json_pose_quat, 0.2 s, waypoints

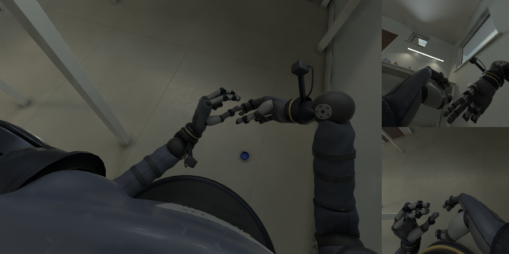R 437 -6 415, -37 74 -56, 85 3 -52, 58, tips 15 11 125, 23 84 125, 6 83 125, -10 40 67, -22 39 60. L 444 24 449, 62 -78 6, -39 -38 -84, 18, tips 15 -30 125, 24 -63 126, 6 -63 125, -10 -40 66, -21 -39 60. Base. Head 22 62. Camera 110 24 890, 43 18 -88, 38 -93 0
{"right": {"position": [0.437, -0.006, 0.415], "rotation": [0.457, -0.690, -0.553, -0.098], "gripper": 0.058, "thumb": [0.015, 0.011, 0.125], "index": [0.023, 0.084, 0.125], "middle": [0.006, 0.083, 0.125], "ring": [-0.010, 0.040, 0.067], "little": [-0.022, 0.039, 0.060]}, "left": {"position": [0.444, 0.024, 0.449], "rotation": [0.039, -0.398, 0.557, -0.728], "gripper": 0.018, "thumb": [0.015, -0.030, 0.125], "index": [0.024, -0.063, 0.126], "middle": [0.006, -0.063, 0.125], "ring": [-0.010, -0.040, 0.066], "little": [-0.021, -0.039, 0.060]}, "base": [0.000, 0.000, 0.000], "head": [0.385, 1.082]}

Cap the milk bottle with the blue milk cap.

{"right": {"index": [0.024, 0.083, 0.126], "little": [-0.021, 0.039, 0.060]}, "left": {"thumb": [0.015, -0.031, 0.125], "index": [0.023, -0.063, 0.125]}, "base": [0.041, 0.000, 0.001]}
